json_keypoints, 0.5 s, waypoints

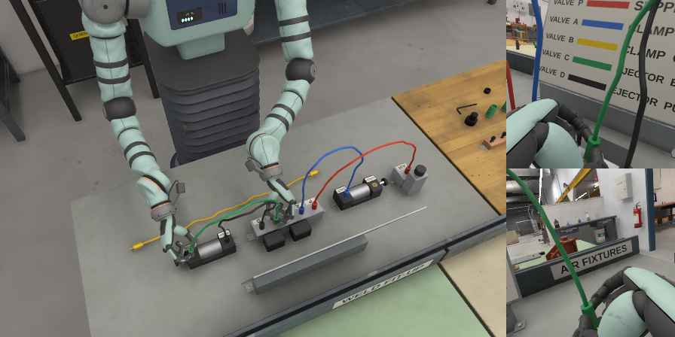R 591 -222 62, 60 59 -54, 72 -69 4, 1, tips 15 29 90, 15 48 92, 6 38 53. L 587 1 63, 55 -56 -62, -70 -72 3, 3, tips 15 -27 90, 15 -48 92, 5 -38 52. Base. Camera 1047 -221 969, -57 20 -80, 37 93 -2
{"right": {"points": [518.6, -292.9, 126.2, 582.9, -214.6, 61.1, 598.3, -229.4, 62.0], "thumb": [15.5, 28.9, 90.2], "index": [15.3, 48.2, 91.9], "middle": [5.7, 37.6, 53.2]}, "left": {"points": [521.4, 68.3, 137.7, 579.2, -7.0, 63.3, 595.3, 9.6, 62.6], "thumb": [15.2, -27.1, 90.4], "index": [15.3, -48.3, 91.6], "middle": [5.2, -37.5, 52.5]}, "base": [0.0, 0.0, 0.000]}

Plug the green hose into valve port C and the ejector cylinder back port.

{"right": {"points": [514.3, -293.8, 119.1, 579.0, -215.9, 53.9, 593.6, -229.9, 54.8], "thumb": [17.1, 43.9, 82.9], "index": [19.2, 32.2, 80.4], "middle": [5.7, 37.6, 53.1]}, "left": {"points": [518.3, 68.2, 130.5, 577.1, -5.9, 56.0, 591.3, 8.7, 55.4], "thumb": [15.9, -35.1, 86.9], "index": [17.3, -39.2, 86.9], "middle": [5.1, -37.7, 53.1]}}
